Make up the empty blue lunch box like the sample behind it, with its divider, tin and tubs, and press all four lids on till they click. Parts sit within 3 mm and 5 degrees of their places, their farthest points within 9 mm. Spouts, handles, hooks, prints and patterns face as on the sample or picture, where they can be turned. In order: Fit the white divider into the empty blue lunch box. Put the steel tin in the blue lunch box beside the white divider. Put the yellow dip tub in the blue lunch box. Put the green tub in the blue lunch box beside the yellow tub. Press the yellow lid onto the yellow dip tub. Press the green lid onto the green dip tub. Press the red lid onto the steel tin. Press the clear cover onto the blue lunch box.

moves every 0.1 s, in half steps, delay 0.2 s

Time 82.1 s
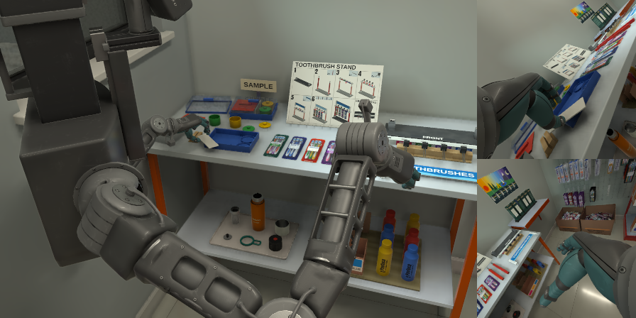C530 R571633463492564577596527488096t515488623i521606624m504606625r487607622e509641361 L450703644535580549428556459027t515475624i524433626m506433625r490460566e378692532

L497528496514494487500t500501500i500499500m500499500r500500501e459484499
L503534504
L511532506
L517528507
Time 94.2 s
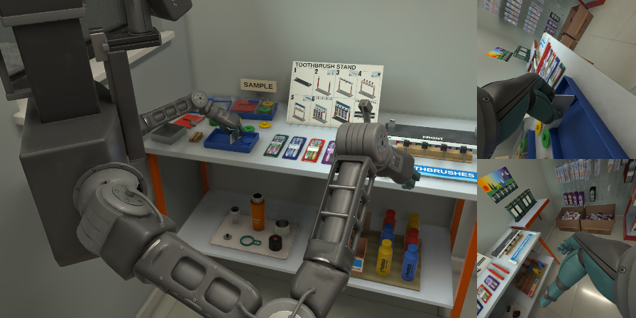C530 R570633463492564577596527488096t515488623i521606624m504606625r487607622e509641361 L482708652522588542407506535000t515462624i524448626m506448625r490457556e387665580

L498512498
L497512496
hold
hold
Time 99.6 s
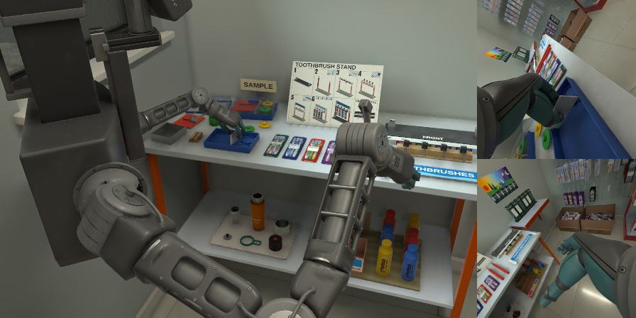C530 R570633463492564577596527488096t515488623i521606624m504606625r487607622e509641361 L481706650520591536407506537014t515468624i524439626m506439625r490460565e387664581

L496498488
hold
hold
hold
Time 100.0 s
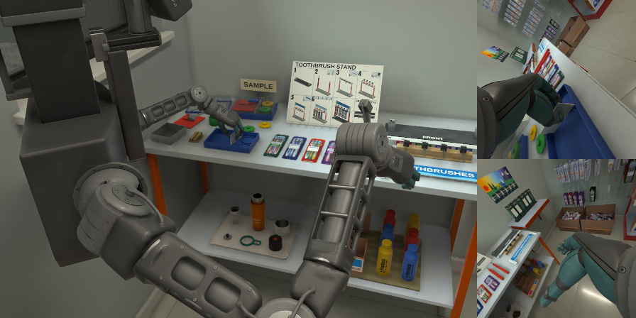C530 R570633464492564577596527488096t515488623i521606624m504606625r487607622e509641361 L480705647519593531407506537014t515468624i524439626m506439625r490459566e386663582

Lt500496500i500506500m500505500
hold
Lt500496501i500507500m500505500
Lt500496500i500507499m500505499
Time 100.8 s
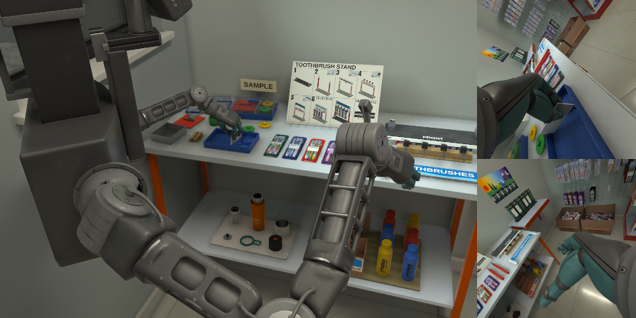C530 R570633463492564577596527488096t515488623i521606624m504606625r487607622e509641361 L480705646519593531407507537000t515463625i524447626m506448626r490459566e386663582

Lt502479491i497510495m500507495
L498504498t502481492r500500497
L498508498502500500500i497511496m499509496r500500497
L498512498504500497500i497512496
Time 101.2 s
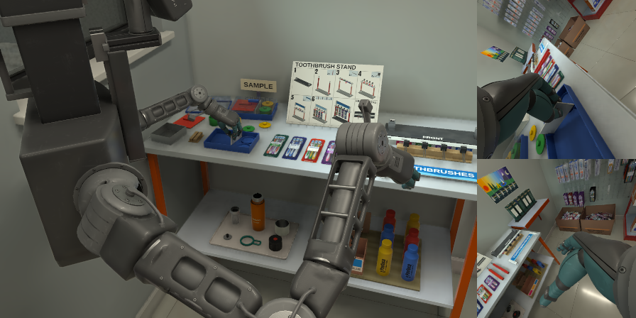C530 R570633464492564577596527488096t515488623i521606624m504606625r487607622e509641361 L480706647519593531407506537000t515460624i524448625m507447624r490459563e386663582

L497514496506500497500r500500497
L497518496506500499500
L497522494508500499500t503481492m499508496r500499497
L495526495510500498500
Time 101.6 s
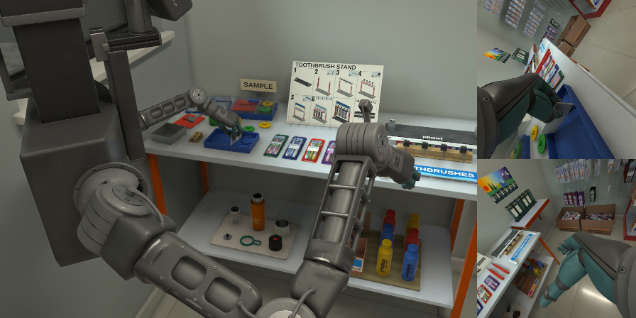C530 R571633464492564577596527488096t515488623i521606624m504606625r487607622e509641361 L480706647521591535408507537000t515461624i524449626m506448624r490459559e384664581

L495528493508500499500
L495528495m500507496r500499499
hold
hold
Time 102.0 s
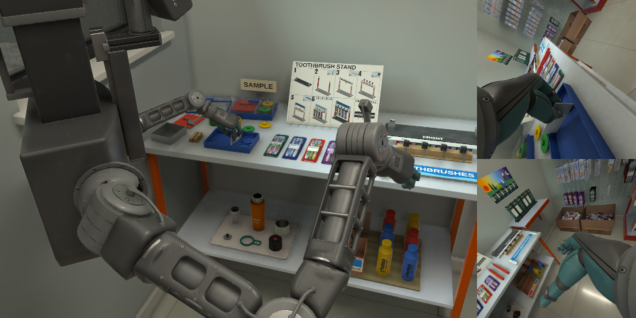C530 R571633464492564577596527488096t515488623i521606624m504606625r487607622e509641361 L480706646523589540408507538000t514461624i524449626m506448624r490458557e382665579

L497520496
L497512496
L500506498500500502500
L500500500
hold
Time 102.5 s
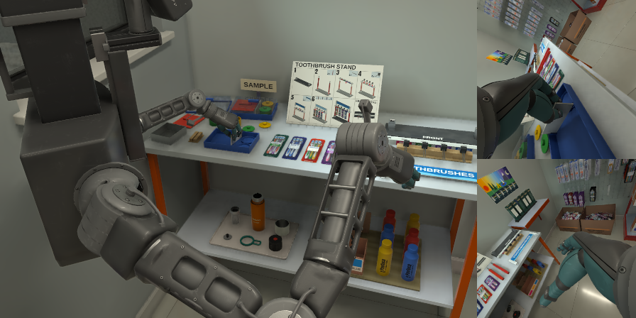C530 R571633464492564577596527488096t515488623i521606624m504606625r487607622e509641361 L480706646523589540408507537000t515461624i524449626m506448624r490458556e382665579

hold
Lt502480492i497510495r499499499
hold
Lt501485495i497507497m499506497
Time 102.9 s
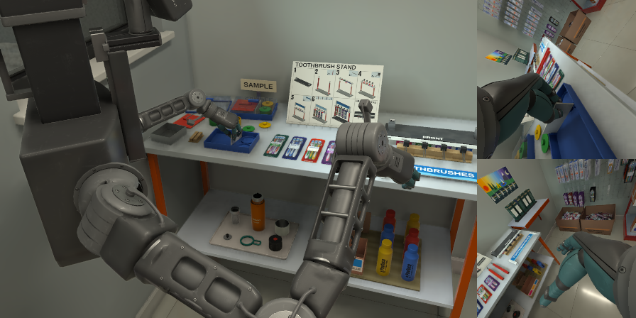C530 R570633464492564577596527488096t515488623i521606624m504606625r487607622e509641361 L480706647522589540407506537000t515461624i524449626m507448624r490457556e382665579

Lt500495498i499503499m500502499r501501500
Lt500501500i500499500m500499500r501501501
Lt500503500i500497500m500497500
Lt500505500i500495500m500495500
Lt500507500i500491500m500493500r500501504
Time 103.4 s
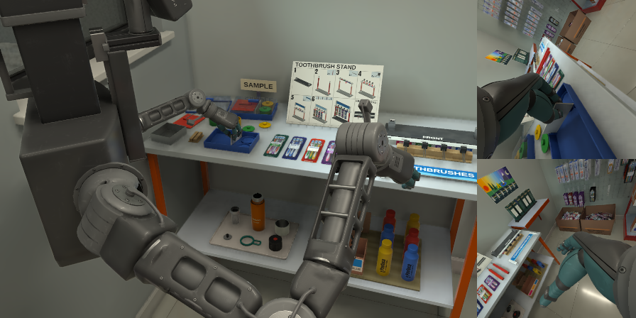C530 R570633464492564577596527488096t515488623i521606624m504606625r487607622e509641361 L480706646522589540407506537000t515462624i525448626m507447625r490457556e382665579

Lt500504500r500501505
Lt500501500i499496500m500496501r500501505
L500498502r500501505
L504500512496500501500r500501504
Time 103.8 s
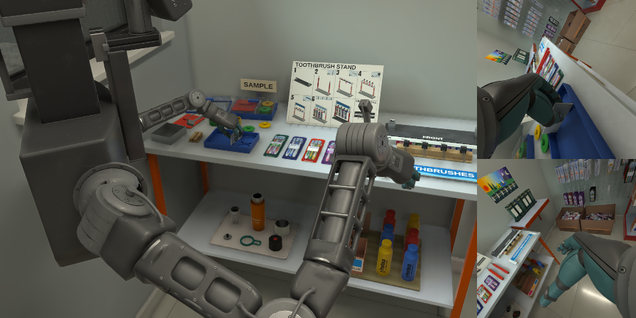C530 R570633463492564577596527488096t515488623i521606624m504606625r487607622e509641361 L480706646522589540408506538013t515469624i524440625m507440625r490459560e382665579

L510502525492500503500r500501503
L514502534490500504500
L514502536490500504500
L512506535490498504500
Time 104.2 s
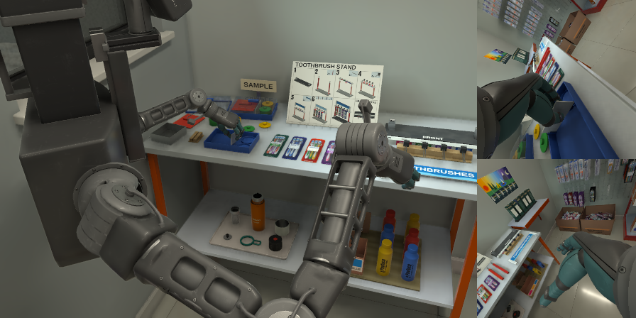C530 R570633463492564576596527488096t515488623i521606624m504606625r487607622e509641361 L481707649521590538407506537014t515468624i523439625m507439625r490460565e385664581

L511506529492498503500
L507502517
hold
L498502500500500500500
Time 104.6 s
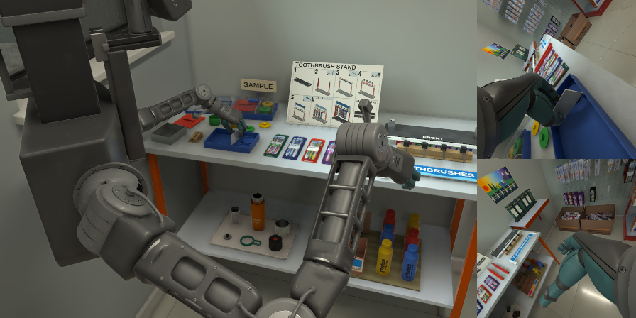C530 R571633464492564577596527488096t515488623i521606624m504606625r487607622e509641361 L484707656519593531407507536014t515468624i523439625m507439625r490460566e396661585

hold
hold
hold
L500500500
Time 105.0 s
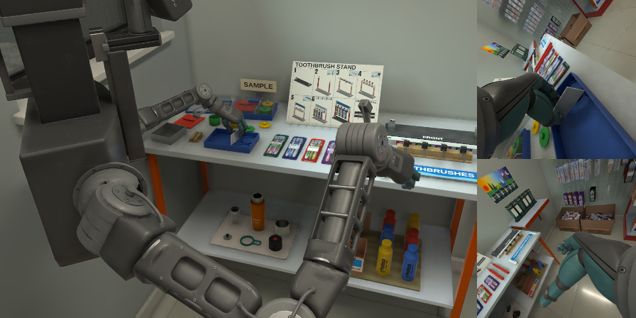C530 R570633463492564577596527488096t515488623i521606624m504606625r487607622e509641361 L484708656519593531407507536014t515468624i523439625m507439625r490460566e397661585

Lt500496500i500505500m500505500
hold
Lt500496500i500506500m500506500
Lt500496500i500506500m500506500
Lt500496500i500506500m500506500
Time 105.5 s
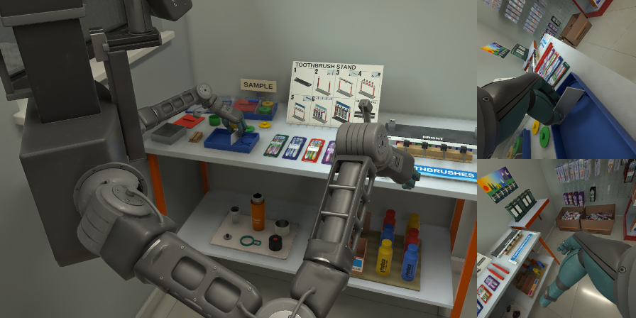C530 R570633463492564577596527488096t515488623i521606624m504606625r487607622e509641361 L484707656519593531407507536007t515465624i524443626m507443626r490460566e397661585

Lt500496500
Lt500498499i500502499m500502499
L500498500504500499500t501494498i499503498m499503498r500499498
L500496498508500497500r500500497
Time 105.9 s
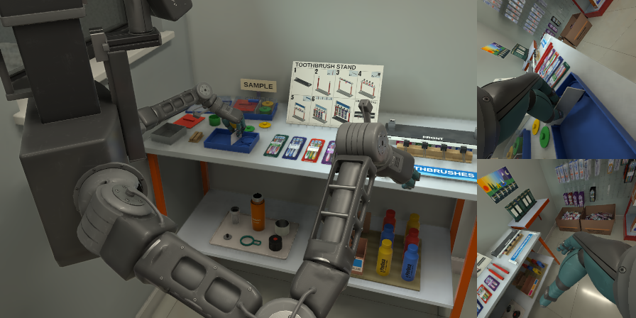C530 R570633463492564577596527488096t515488623i521606624m504606625r487607622e509641361 L484707656519593531407507536000t515463625i524448626m507448626r490460566e397661585

L500494498508500497500t501493498i499504499m499504498
L500494498508500497500r500500497
L500494498508500497500
L500494498506500497500
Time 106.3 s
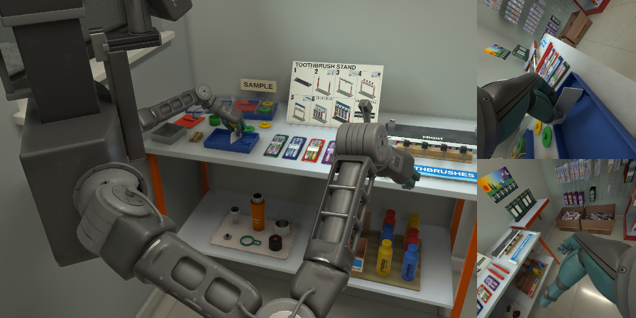C530 R570633463492564577596527488096t515488623i521606624m504606625r487607622e509641361 L484707656520591536407507537000t515463624i524448626m506448626r490460562e394662584

L500498498504500499500t500493498i499503499r500499498
hold
hold
hold
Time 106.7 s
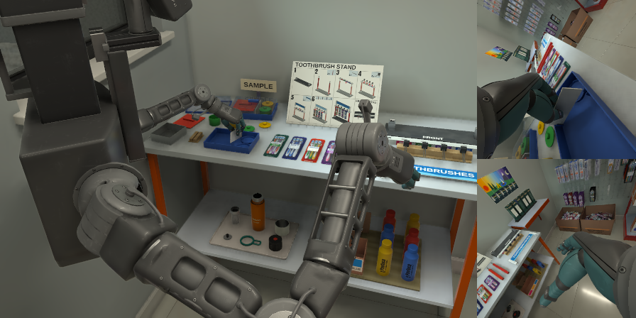C530 R570633463492564577596527488096t515488623i521606624m504606625r487607622e509641361 L484706656521590539407506537000t515463624i524449626m506448626r490459560e392662583

Le507508495
L500498502e523526482
Le540542471
Le549544467
Le553540467
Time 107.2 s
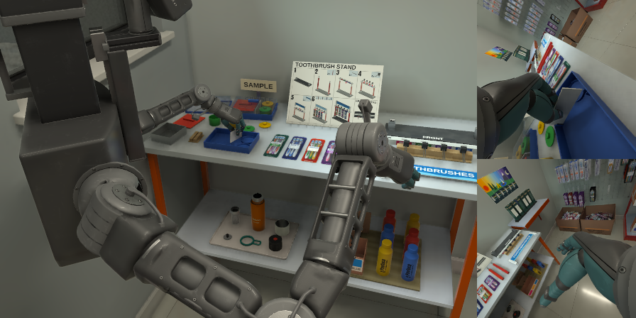C530 R570633464492564577596527488096t515488623i521606624m504606625r487607622e509641361 L483706656521590539407506537000t515463624i524449626m506448626r490459559e394664582

Le555532466
Le559526468
L500498502e564520469
Le555514475
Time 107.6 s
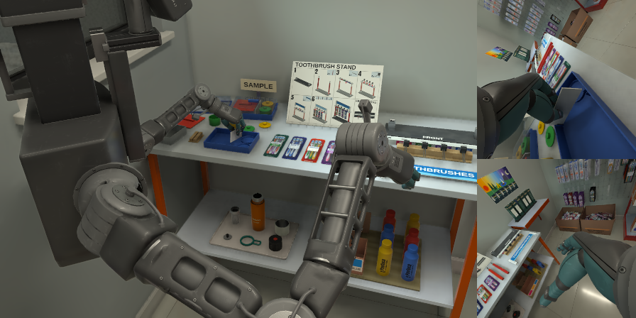C530 R570633463492564577596527488096t515488623i521606624m504606625r487607622e509641361 L484706656522590538407507537000t515463624i524449626m506448626r490459559e405673575

hold
hold
hold
L500500500
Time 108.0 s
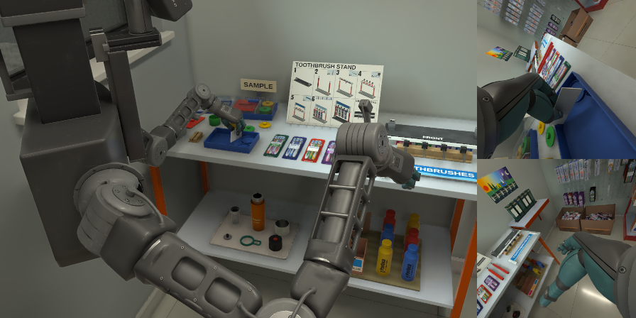C530 R571633463492564576596527488096t515488623i521606624m504606625r487607622e509641361 L484706656522590538407507537000t515463624i524449626m506448626r490459559e415675570

hold
L500500498 B501500500
L497498494 B502501500
L497498492 B503503500
L496498488 B504505500
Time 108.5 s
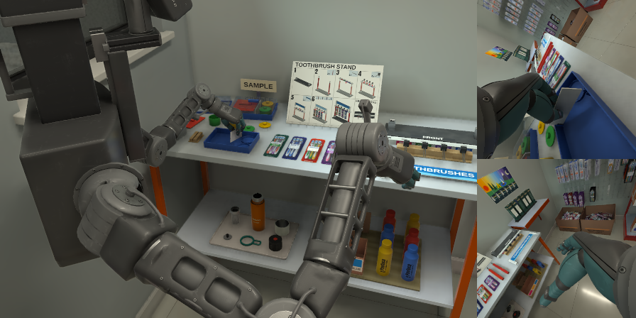C530 R571633463492564577596527488096t515488623i521606624m504606625r487607622e509641361 L484706656521590538407506537000t515463624i524449626m506448626r490459559e415675570

L494500487 B505507500
L493500483 B506508500
L492500479 B507509500
L492498475 B508509500
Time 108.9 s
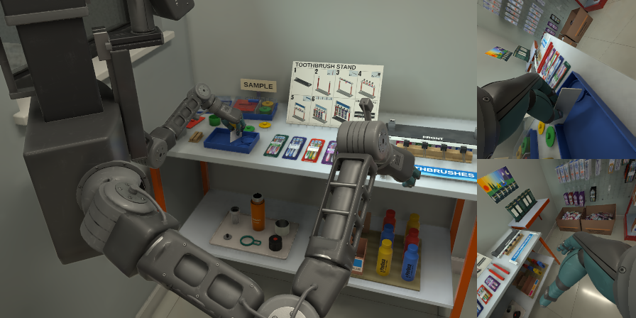C530 R571633466492564577596527488096t515488623i521606624m504606625r487607622e510641363 L484706656521590538407506537000t515463624i524449626m506448626r490459559e414677571

L491500473 B509510500
L491500471e492518475 B510512500
L489500469e493520473 B510513500
L487498470 B511513500
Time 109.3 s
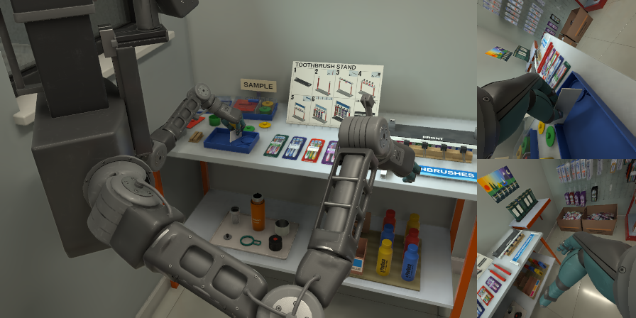C530 R573633471492564576596527488096t515488623i521606624m504606625r487607622e512641369 L484706655521590538407506537000t515463624i524449626m506448626r490459559e414682572

L489500469 B511513500
L488500467 B511513500
L489500469 B511513500
L489500469 B510512500
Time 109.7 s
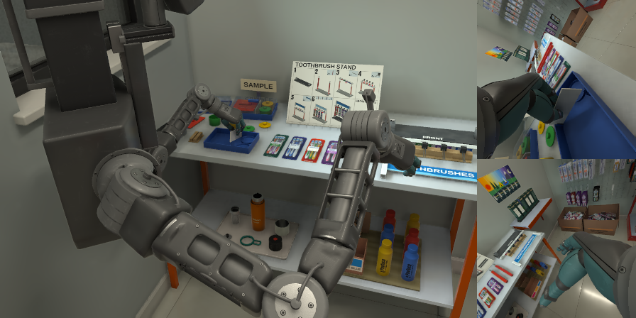C530 R575633477492564576596527488096t515488623i521606624m504606625r487607622e514641374 L484706656521590538407506537000t515463624i524449626m506448626r490459559e414685573

L491500471 B510512500
L489498471 B509511500
L490500475 B509511500
L490500477 B508509500
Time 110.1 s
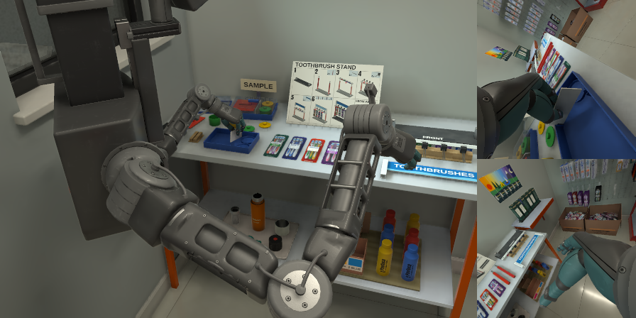C530 R578633483492564577596527488096t515488623i521606624m504606625r487607622e516641380 L484706656521590539407506537000t515463624i524449626m506448626r490459559e413688574

L493500481 B507508500
L495500483 B505507500
L496500487 B504506500
L496500490 B503504500
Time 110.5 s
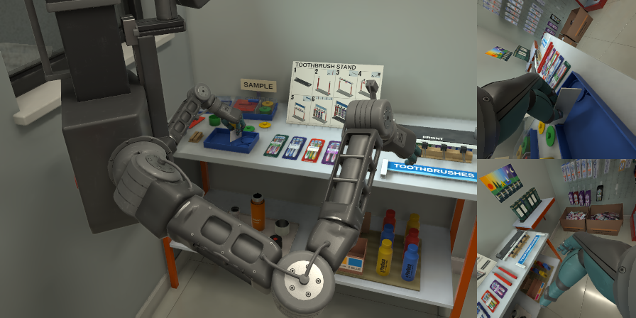C530 R580633488492564577596527488096t515488623i521606624m504606625r487607622e518641385 L484706656521590539407506537000t515463624i524449626m506448626r490459559e412690575

L499500494
hold
hold
hold
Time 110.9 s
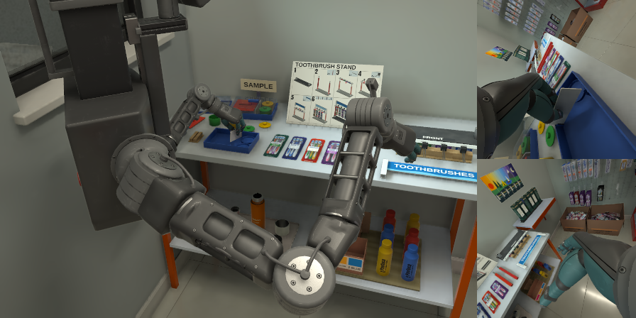C530 R580633490492564577596527488096t515488623i521606624m504606625r487607622e519641387 L484706656521590538407506537000t515463624i524449626m506448626r490459559e412691575

hold
L501496504492500503500
L503494506483500507500
L506490511473498511500
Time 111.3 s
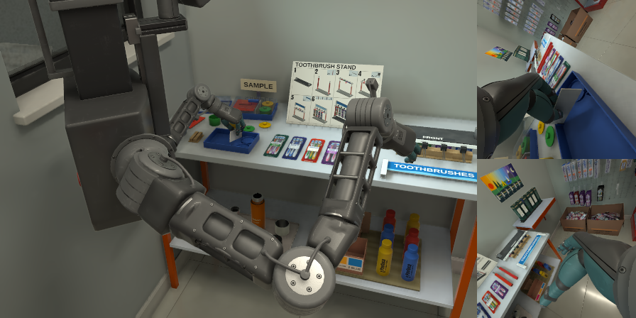C530 R580633490492564577596527488096t515488623i521606624m504606625r487607622e519641387 L483706656521590538407506537000t515463624i524449626m506448626r490459559e412691575

L508488511467498512500
L506486513466500514500
L504486513464500514500
L505486515466500514500
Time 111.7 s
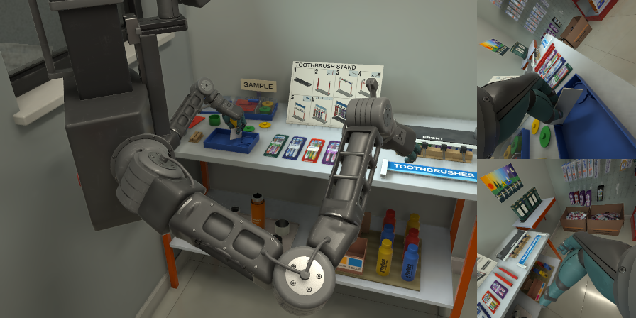C530 R580633490492564577596527488096t515488623i521606624m504606625r487607622e519641387 L484704657514597519406507535000t515463624i524449626m506448626r490459559e418685586

L506488513467500512500
L506490513469500511500
L506490513471500511500
L504490513473500511500
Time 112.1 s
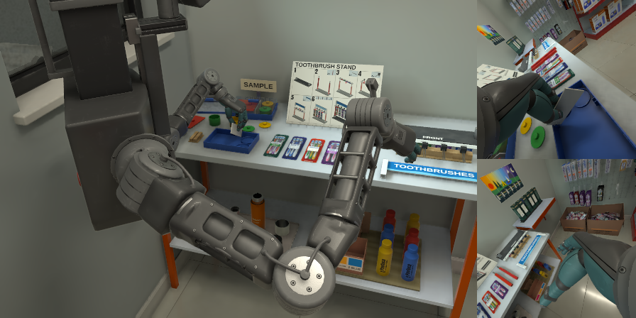C530 R580633490492564577596527488096t515488623i521606624m504606625r487607622e519641387 L485702659506600498406506533000t515463624i524449626m506448626r490459559e422678595

L504490513475500510500
L504490510481500507500
L501488506489500506500
L500490500494500503500
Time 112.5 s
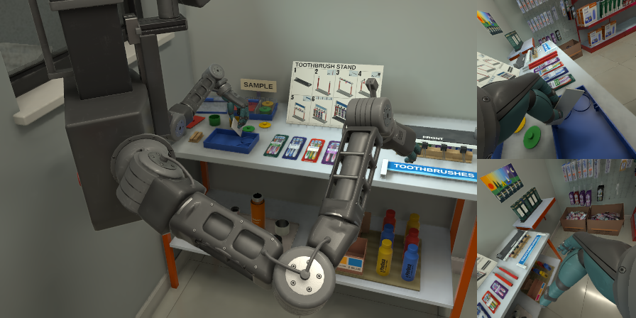C530 R580633490492564577596527488096t515488623i521606624m504606625r487607622e519641387 L485700660498598478406506532000t515463624i524449626m506448626r490459559e428669603

L499490496
L499492496
hold
hold
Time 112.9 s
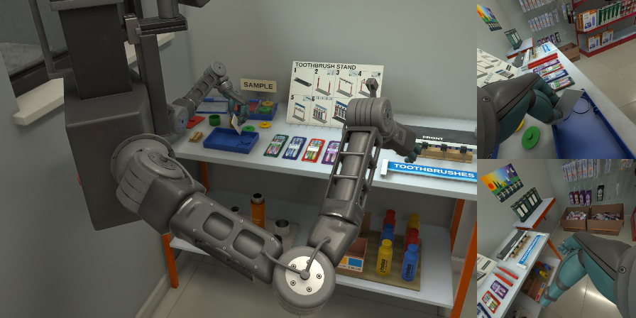C530 R580633490492564577596527488096t515488623i521606624m504606625r487607622e519641387 L485698661496596473405505532000t515463624i524449626m506448626r490459559e429665605

hold
hold
L498500498 B501501500
L497500494 B502502500
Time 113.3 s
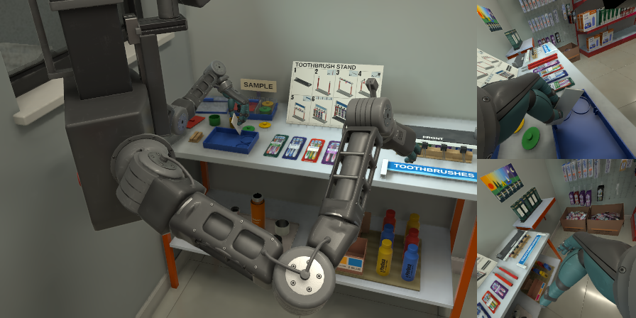C530 R580633490492564577596527488096t515488623i521606624m504606625r487607622e519641387 L485698660496596473405505532000t515463624i524449626m506448626r490459559e429665605

L497500492 B503503500
L496500488 B504505500
L495498485 B505506500
L493498485 B506507500
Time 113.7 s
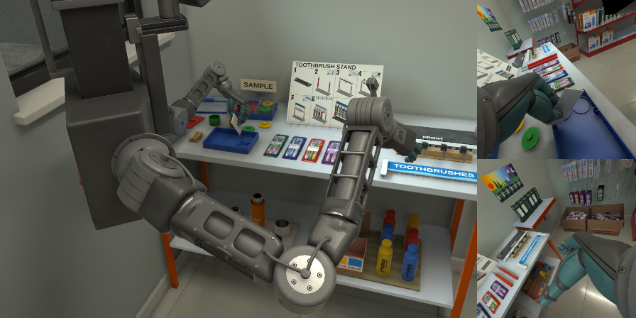C530 R580633491492564577596527488096t515488623i521606624m504606625r487607622e519641388 L485698660496596473405505532000t515463624i524449626m506448626r490459559e429667605

L495498481 B507508500
L492500479 B507509500
L490500477 B508510500
L490500475 B509510500
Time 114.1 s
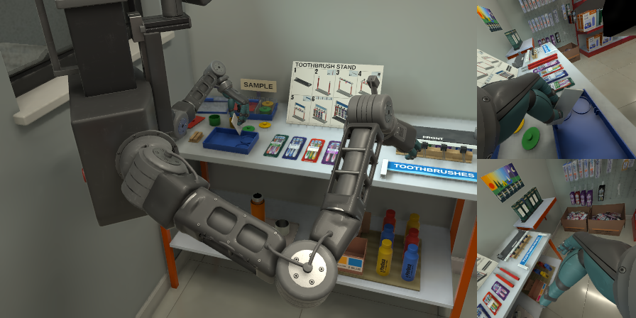C530 R582633494492564577596527488096t515488623i521606624m504606625r487607622e520641392 L485698660496596473405505532000t515463624i524449626m506448626r490459559e429670606

L491500471 B510511500
L491500471 B510512500
L489500469 B510513500
L487498470e495524472 B510513500
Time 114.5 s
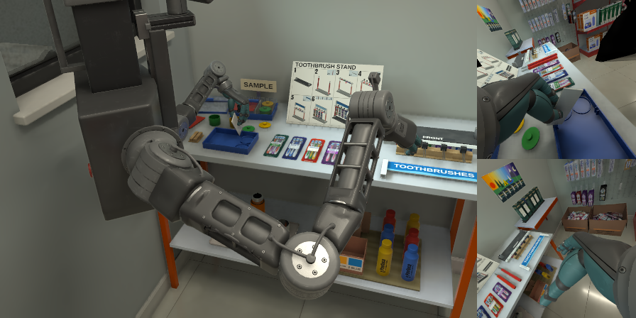C530 R584633500492564577596527488096t515488623i521606624m504606625r487607622e522641397 L486698660496596473405505532000t515463624i524449626m506448626r490459559e429675607

L488498467 B511513500
L490500467 B511513500
L488500467 B511513500
L486500468e476518480 B511513500
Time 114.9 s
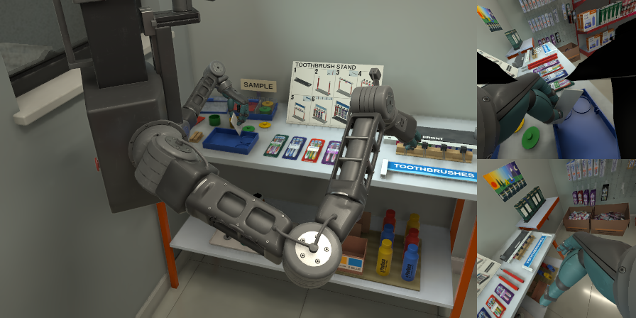C530 R586633507492564576596527488096t515488623i521606624m504606625r487607622e525641405 L485698660496596473405505532000t515463624i524449626m506448626r490459559e430681608

L488500467e473516482 B511514500
L489500469e475516482 B511514500
L487500470e480514479 B511513500
L489500469e481514481 B511512500
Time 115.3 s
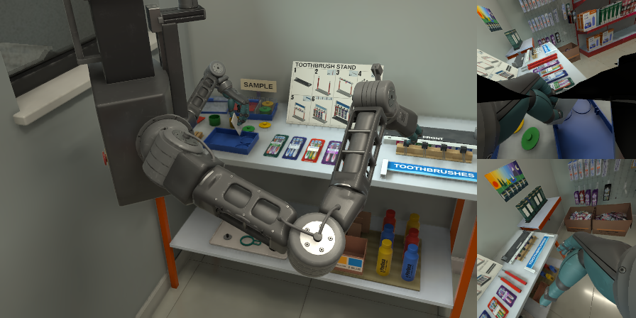C530 R588633513492564577596527488096t515488623i521606624m504606625r487607622e527641410 L485698660496596473405505532000t515463624i524449626m506448626r490459559e428684610

L491500469e483512481 B510511500
L491500473e483512483 B509511500
L490498475e485510484 B508511500
L490500477e487510484 B508510500
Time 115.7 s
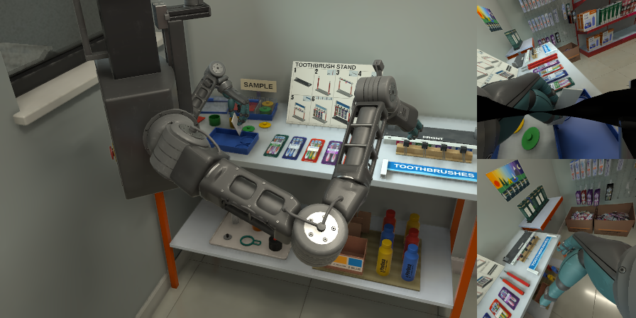C530 R591633519492564577596527488096t515488623i521606624m504606625r487607622e529641417 L486698660496596473405505532000t515463624i524449626m506448626r490459559e426687613

L492500479e487508486 B508508500
L495498481 B507507500
L495500485 B505507500
L494500489 B504506500
